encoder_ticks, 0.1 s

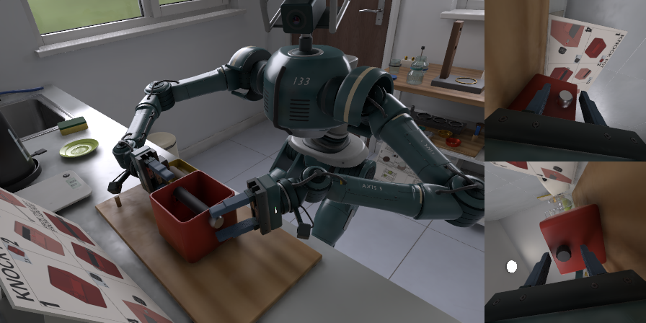R joints 84 29 -95 73 4 46 -6, 550 43 92, -2 100 -2, -8 -2 -100, 57. L joints 40 65 -46 125 5 -35 -21, 551 214 93, 94 -33 -9, 10 1 100, 56. Torso joints 247. Base. Camera 806 594 512, -55 -65 -53, -73 68 -7
3008,2375,969,2883,2092,2573,1981,57,2509,2782,1527,3476,2104,1645,1814,56,247,0,0,2048

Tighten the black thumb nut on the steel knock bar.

3013,2397,970,2891,2089,2588,1987,60,2487,2824,1547,3469,2100,1695,1835,60,247,0,0,2048
